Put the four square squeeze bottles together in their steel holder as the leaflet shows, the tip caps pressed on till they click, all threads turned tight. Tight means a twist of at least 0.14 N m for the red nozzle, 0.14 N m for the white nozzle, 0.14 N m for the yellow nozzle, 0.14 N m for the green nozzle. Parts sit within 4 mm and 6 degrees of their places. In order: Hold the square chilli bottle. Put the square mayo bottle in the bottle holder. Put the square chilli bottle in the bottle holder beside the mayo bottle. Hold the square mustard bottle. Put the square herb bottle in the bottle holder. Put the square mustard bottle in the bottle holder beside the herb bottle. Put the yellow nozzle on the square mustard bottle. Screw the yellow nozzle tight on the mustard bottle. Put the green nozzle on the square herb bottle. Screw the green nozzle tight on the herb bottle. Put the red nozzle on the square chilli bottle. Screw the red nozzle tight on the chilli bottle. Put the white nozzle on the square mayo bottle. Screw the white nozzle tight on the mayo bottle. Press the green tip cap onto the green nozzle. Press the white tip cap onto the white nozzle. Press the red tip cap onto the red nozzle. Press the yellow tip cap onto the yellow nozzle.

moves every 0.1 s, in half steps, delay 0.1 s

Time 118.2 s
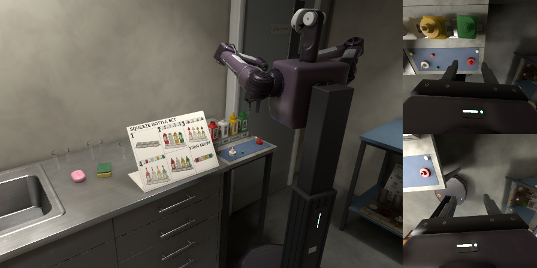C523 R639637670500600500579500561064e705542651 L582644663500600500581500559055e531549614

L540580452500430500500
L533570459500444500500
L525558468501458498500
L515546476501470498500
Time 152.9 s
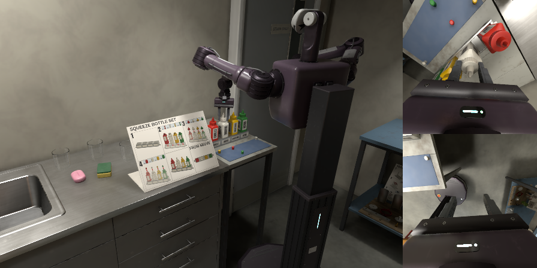C523 R639638670500600500579500561064e705542651 L536649655500600501401500517038e505551593

L500504493497506501500
L502504494497546501500
L500504496498588499500
L499504494498606499500e515480510
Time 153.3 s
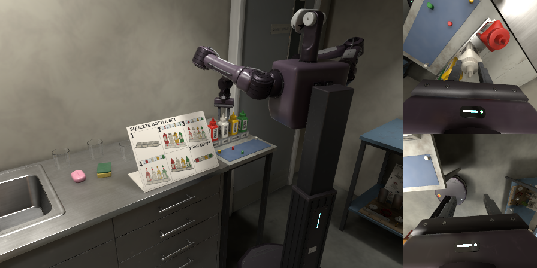C523 R639637670500600500579500561064e706542650 L536649655500600501405500531038e505550593

L499504494499610502500e511490509
L499504494499612502500
L499506494499610502500e503506507
L499506494499610502500
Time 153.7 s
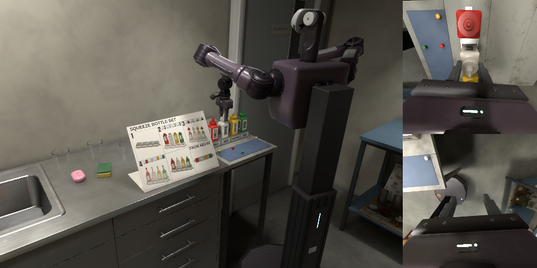C523 R639637670500600500579500561064e705542651 L536649655500600501458500591038e507547593

L497506493497612501500e503506507
L498506496499612502500
L498506496499610502500e502510508
L498506496499610502500
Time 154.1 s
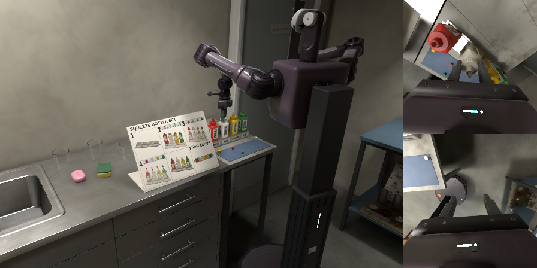C523 R639637670500600500579500561064e705542651 L536649655501600500538499592038e507547593

L498506496500610500500e501506506
L498506496502612501500
L498506496502612501500e502504504
L499506497500612500500
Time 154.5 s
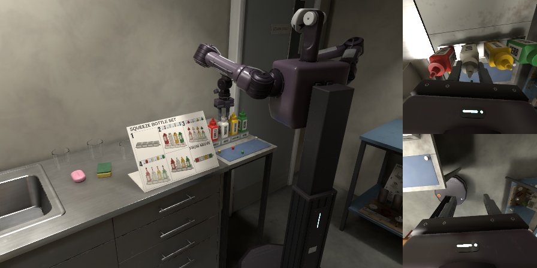C523 R639637670500600500579500561064e705542651 L536649655500600500594499534038e507547594

L499506497500610500500e501510506
L499506497502610501500
L498506496502612501500e501502503
L499506497502612501500e501506506
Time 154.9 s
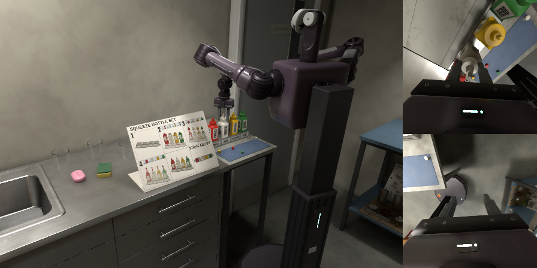C523 R639637670500600500579500561064e705542651 L536649655500600500583500444038e507547594

L500508496500604500500
L500508496500564500500e502504504
L499506497501524498500
hold
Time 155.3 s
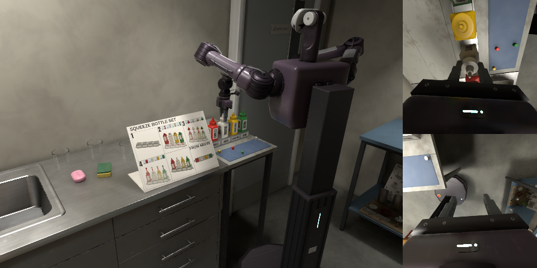C523 R639637670500600500579500561064e705542651 L536649655499600500538500408038e507546594

hold
L499500497500500500500
hold
hold
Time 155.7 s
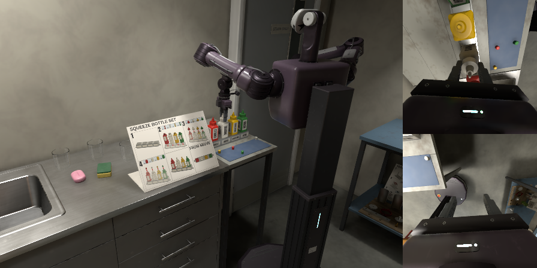C523 R639637670500600500579500561064e705542651 L536649655500600500536500407038e507547594

hold
L499498497
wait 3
L500498496500500500510
L500498496500500500509
hold
L501500498
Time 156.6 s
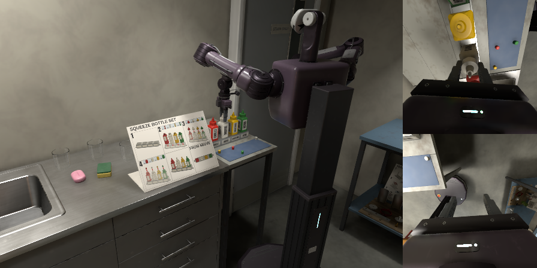C523 R639637670500600500579500561064e706542650 L536649655500600500536500407038e507547593

hold
hold
hold
L499502497500472500500
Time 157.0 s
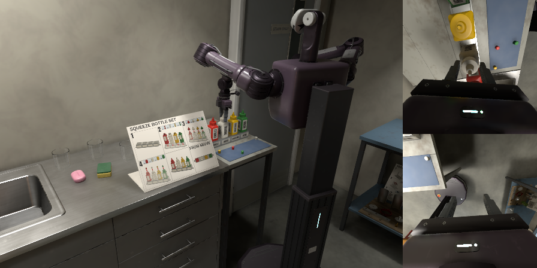C523 R639637670500600500579500561064e706542650 L536649655500600500536500407047e507547594

L500506496500426500500
L500506496500398500500
L499502497500392500500
L499498497502390501500
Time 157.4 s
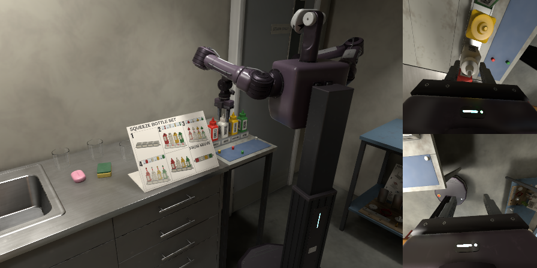C523 R639637670500600500579500561064e706542650 L536650655500600499586500450047e505552593

L499498497502390501500e496520502
L500500496500392500500
L501498498500390500500e501510506
L501498498500390500500e504500505
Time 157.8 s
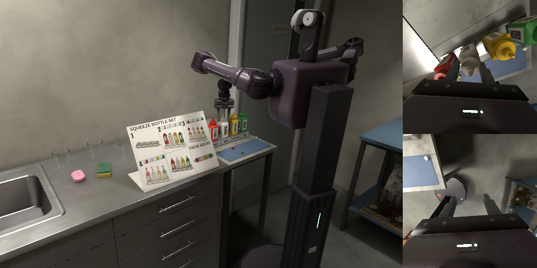C523 R639637670500600500579500561064e706542650 L536650654500600500598500521047e504555593

L501498498500392500500e502502504
L499500497500392500500e504498505
L499500497502390501500
L501498498502390501500e502504504
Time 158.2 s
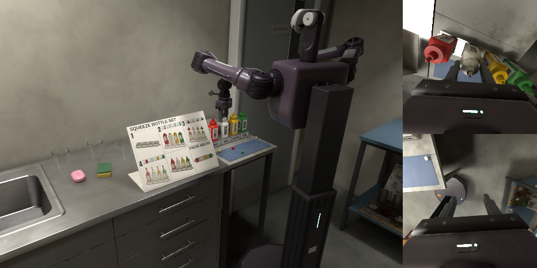C523 R639637670500600500579500561064e706542650 L536650655500600500550500586047e504555593

L500498496500390500500e506498506
L499498497500392500500
L501500498500392500500e506500509
L499500497498390499500
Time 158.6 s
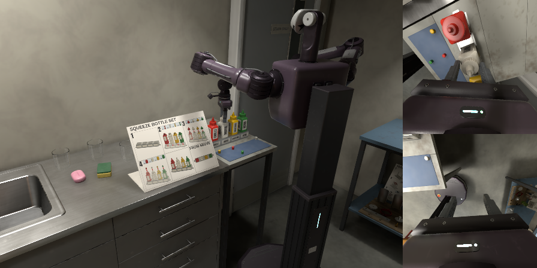C523 R639637670500600500579500561064e706543650 L536650655500600500470500595047e503556592

L499498497500390500500e504496505
L500500496500390500500
L502498497500392500500e504498505
L499500497500420500500e509490508
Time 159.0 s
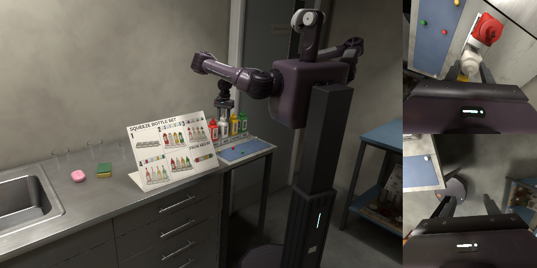C523 R639637670500600500579500561064e706542650 L536650655500600500409500541047e503556593

L499498497500464500500
hold
hold
L499500497500500500481
hold
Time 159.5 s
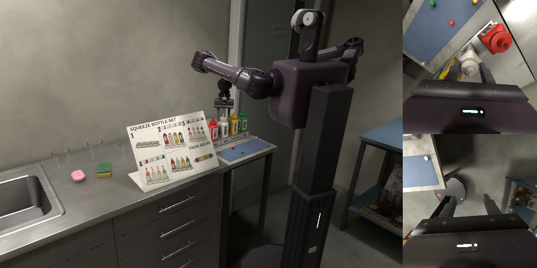C523 R639637670500600500579500561064e706542650 L536650655500600500401500516047e504554593

hold
hold
hold
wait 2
L499498497500530500500
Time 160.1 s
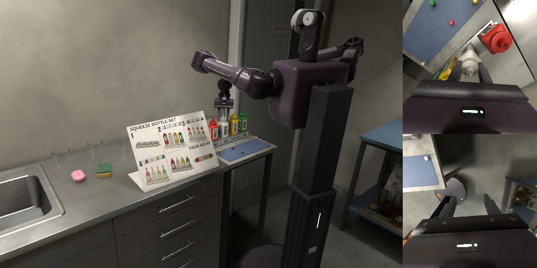C523 R639637670500600500579500561064e706542650 L536650655500600500401500516038e504555593

L499498497500574500500
L501498498500602500500e512480507
L501498498500608500500
L502498497501610498500e513476506
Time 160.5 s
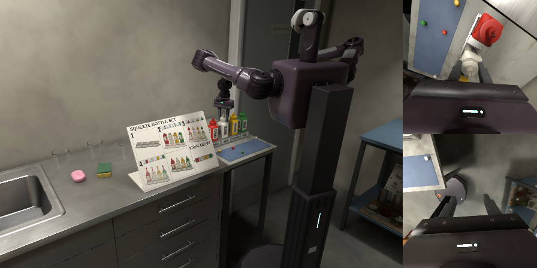C523 R639637670500600500579500561064e706542650 L536650655500600499426500567038e505551594

L502498497501610498500
L502498497501610498500e507492504
L502500497500610500500
L502500497500610500500e502502504
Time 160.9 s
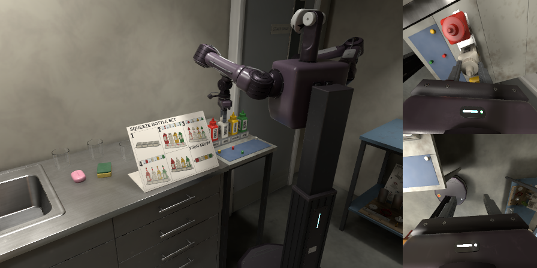C523 R639637670500600500579500561064e706542650 L536650655500600500490500600038e507548594

L499498497498608499500
L499498497498608499500e500508504
L500498496501610498500
L500500496501610498500e501506503
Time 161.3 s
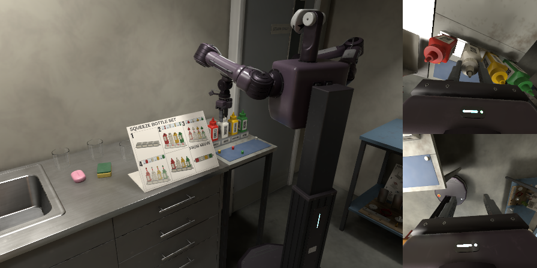C523 R639637670500600500579500561064e706542650 L536650655499600500567501574038e507548594

L500500496498610499500
L500500496498610499500e503506507
L502498497500610500500
L500498496500610500500e501506506
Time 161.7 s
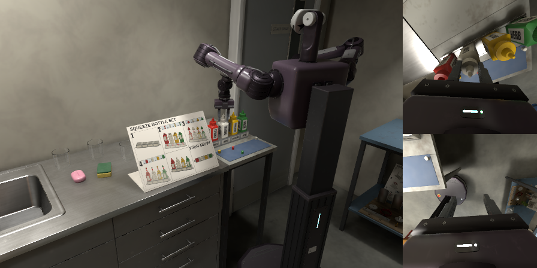C523 R639637670500600500579500561064e706542650 L536651655500600500600500500038e507548594

L499498497498610499500
L499500497498608499500e503506507
L499500497500608500500
L500500496500582500500
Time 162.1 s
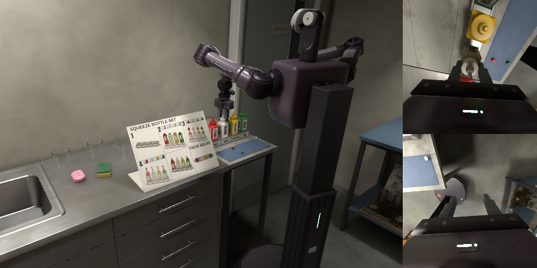C523 R639637670500600500579500561064e706542650 L536651655500600500567500426038e507548594

L500498496500536500500
hold
hold
L499498497500500500510
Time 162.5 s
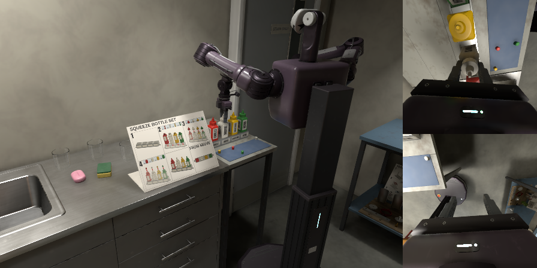C523 R639637670500600500579500561064e706542650 L536651655500600501536500407038e507547594

L499498497500500500509
hold
hold
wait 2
L499500497500490500500
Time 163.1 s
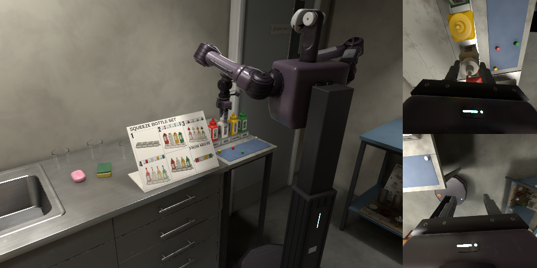C523 R639637670500600500579500561064e706542650 L536651655500600500536500407047e507547594

L499500497500450500500
L499498497500410500500
L499498497500394500500
L499500497500390500500
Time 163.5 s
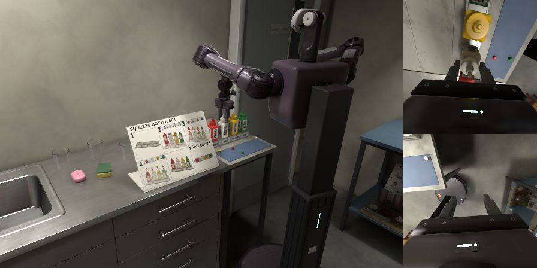C523 R639637670500600500579500561064e706542650 L536651655500600500574500433047e506549593

L501500498500390500500
L501498498500390500500
L500498496499390502500
L500498496499392502500e502502504
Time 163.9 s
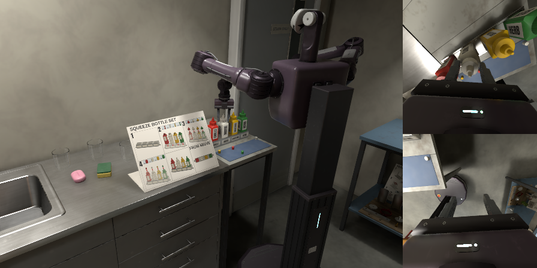C523 R639637670500600500579500561064e706542650 L536651655500600500599500511047e504555593

L499498497500392500500e506496506
L501498498500390500500e502500504
L501500498500390500500e504500505
L499500497500392500500
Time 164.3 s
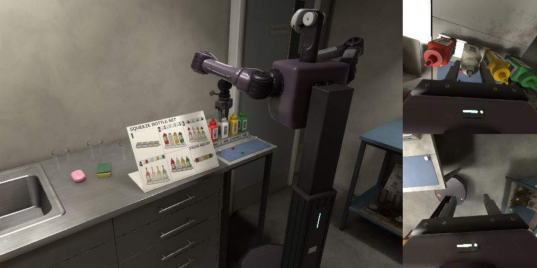C523 R639637670500600500579500561064e706542650 L536651655500600500559500581047e503556593

L499498497500392500500e504498505
L499498497500390500500
L502498497499390502500e505504508
L500500496499390502500e504498505
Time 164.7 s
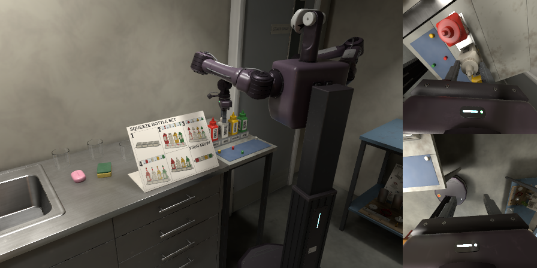C523 R639637670500600500579500561064e706542650 L536651655500600500480500598047e503556593

L501498498502392501500
L501498498500390500500e504498505
L499500497500390500500
L499498497500402500500e502502504
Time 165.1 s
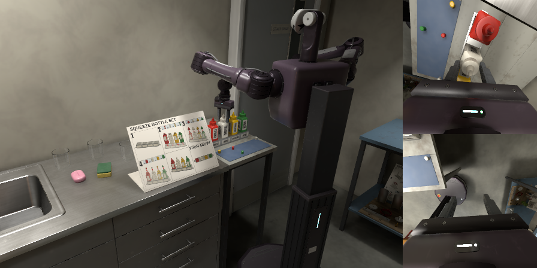C523 R639637670500600500579500561064e706542650 L536650655500600500409500541047e503556593

L500500496500442500500
L499498497500480500500
hold
hold
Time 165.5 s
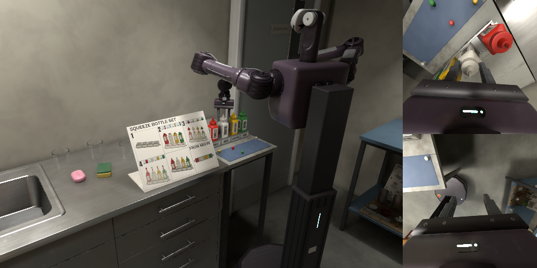C523 R639637670500600500579500561064e706542650 L536651655500600500401500516047e503556593

L501500498500502500481
hold
hold
hold
L500498496
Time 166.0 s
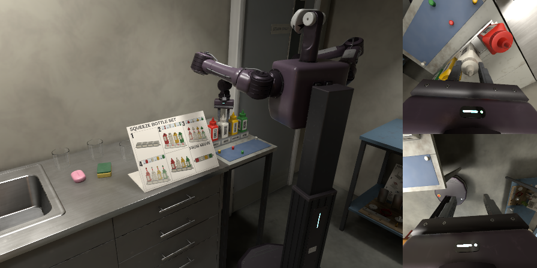C523 R639637670500600500579500561064e706542650 L536651655500600500401500516038e503556593

hold
L499498497500510500500
L499498497500550500500e507486504
L499498497500590500500
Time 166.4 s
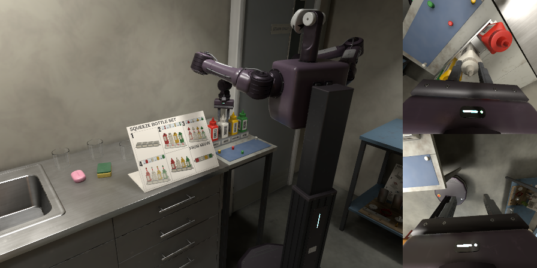C523 R639637670500600500579500561064e706542650 L536651655500600500403500525038e503556593

L499498497500606500500
L499498497500610500500e512478507
L499498497500610500500
L502500497500610500500
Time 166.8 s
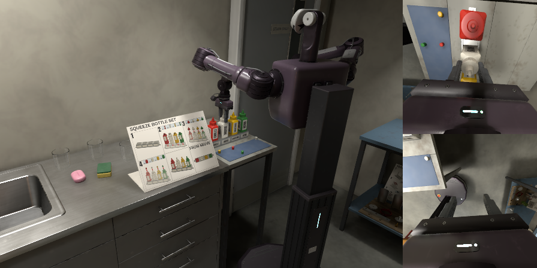C523 R639637670500600500579500561064e706542650 L536651655500600500451500587038e505552593

L502500497500610500500
L500498496501610498500
L499498497501608498500e503498502
L499498497500608500500e499506502
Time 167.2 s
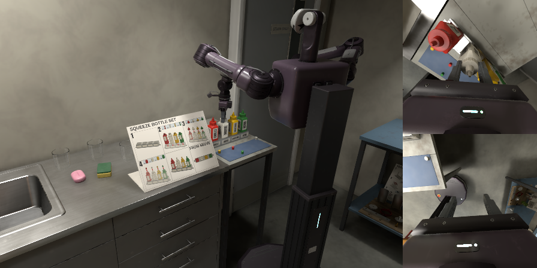C523 R639637671500600500579500561064e706542651 L536651655500600500531500595038e507548594

L501498498500610500500
L499500497500610500500e502502504
L500500496500610500500e501510506
L499498497498608499500e501508506
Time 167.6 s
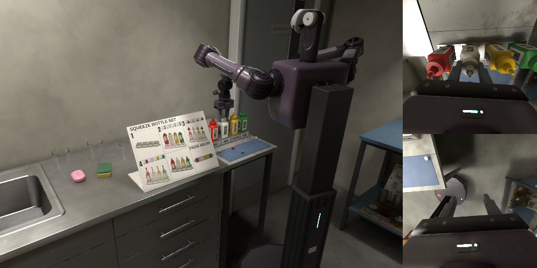C523 R639638670500600500579500561064e706542650 L536651655500600500592500540038e507548594

L499498497498608499500
L500500496500610500500e502502504
L500500496500610500500
L500498496500610500500e501508506
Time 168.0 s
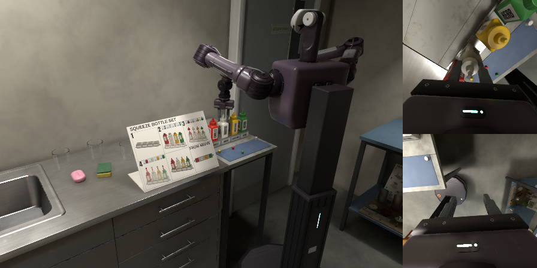C523 R639638670500600500579500561064e706542650 L536651655500600500591501459038e507548594

L499498497498608499500
L499500497498600499500e503506507
L500500496500580500500
L500500496500558500500
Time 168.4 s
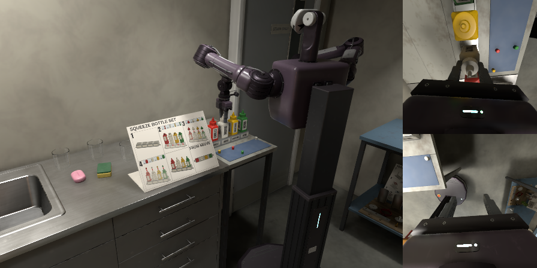C523 R639638670500600500579500561064e706542650 L536651655500600500537500407038e507548594

L499498497500542500500
L499498497500528500500
L499498497500514500500
hold
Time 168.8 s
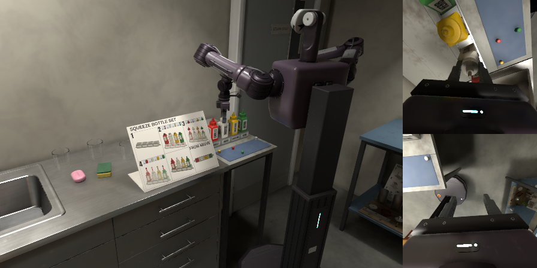C523 R639637670500600500579500561064e706543650 L536651655500600501509501400038e507547594

hold
L500498496499522502500
L500498496499540502500
L499498497500530500500
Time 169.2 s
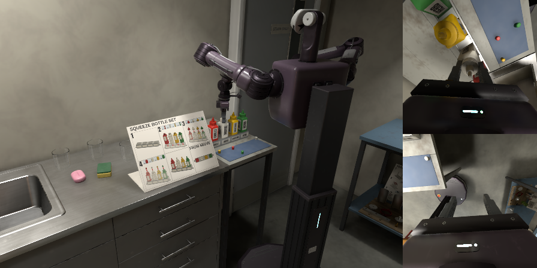C523 R639637670500600500579500561064e706543650 L536651655500600500497500400038e508546594

hold
hold
L499498497500522500500
L499500497500540500500
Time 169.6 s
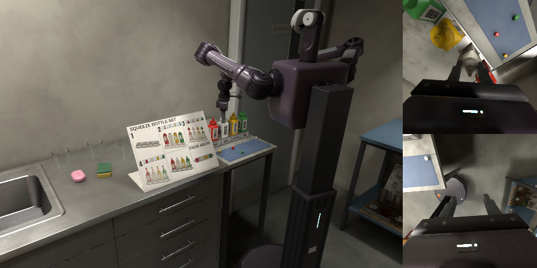C523 R639637670500600500579500561064e706542650 L536651655500600500486500401038e508546594

L500500496500530500500
hold
hold
L499498497499500502510
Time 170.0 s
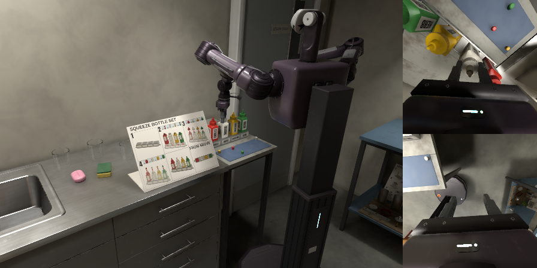C523 R639637670500600500579500561064e706542650 L536651655500600500469501405038e509545594

hold
hold
hold
hold
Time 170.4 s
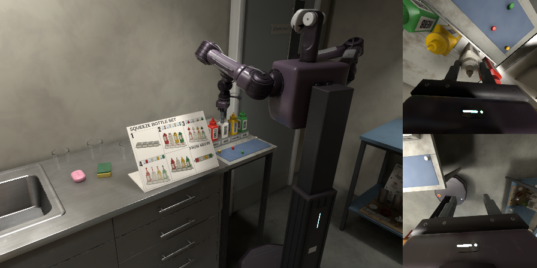C523 R639637670500600500579500561064e706542650 L536651655500600500469500405048e509544594

hold
L501500498500492500500
L501498498500454500500
L501498498500412500500
L499498497500394500500
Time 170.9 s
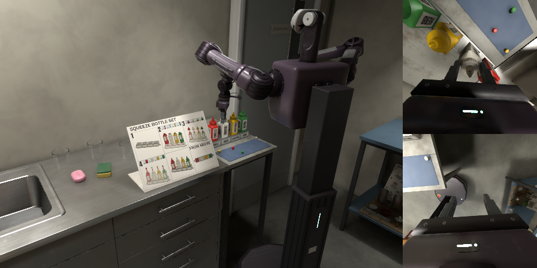C523 R639637670500600500579500561064e706543650 L536651655500600500493500400048e508547594

L499498494500392500500
L500498496502390501500e491520499
L499500497502390501500
L501500498500390500500
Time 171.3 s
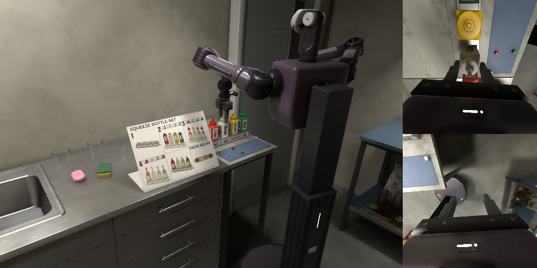C523 R639637670500600500579500561064e706542650 L536651655500600500569500428048e505552593

L501498498500390500500
L499498497500390500500
L499498497500392500500e499510502
L499498497500392500500e506496506
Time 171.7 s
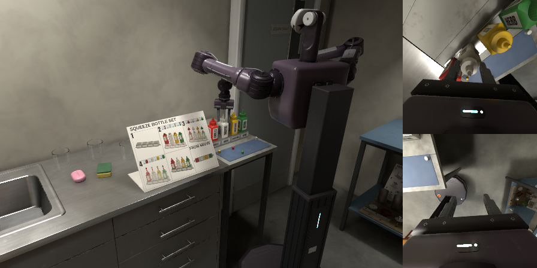C523 R639637670500600500579500561064e706542650 L536651655500600500600500493048e503556593

L502498497502390501500
L502498497502390501500e504500505
L499498497500390500500
L498498499500390500500e504498505
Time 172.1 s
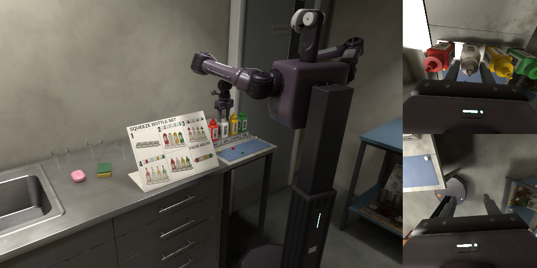C523 R639637670500600500579500561064e706542650 L536651654500600500572500569048e503556593

L499500497500392500500e506496506
L501498498500392500500
L502496497500390500500e502500504
L499498497500390500500
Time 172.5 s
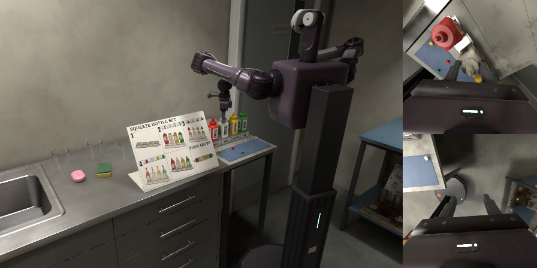C523 R639637670500600500579500561064e706543650 L536651655500600500498500600048e503557593

L499498497500398500500e502502504
L500500496500438500500
L501498498500478500500
hold
